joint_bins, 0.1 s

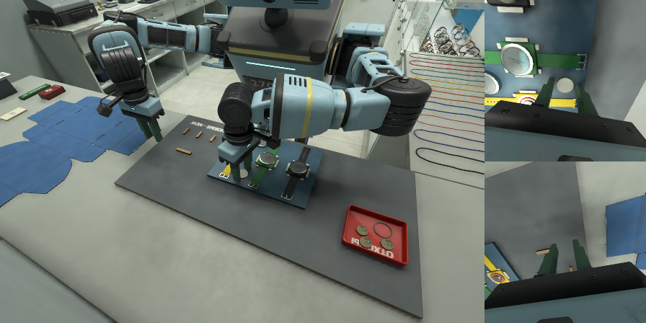R joints 145 43 -105 98 -73 88 53, 532 -226 88, 0 1 -100, 0 -100 -1, 29. L joints 130 21 -92 94 -83 91 152, 515 59 38, 0 0 -100, 98 -18 0, 40. Torso joints 327. Base. Camera 869 262 493, -61 -35 -71, -45 89 -5

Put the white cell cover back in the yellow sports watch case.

128 128 128 128 128 128 128 68 128 128 128 128 128 128 128 93 128 128 128 128
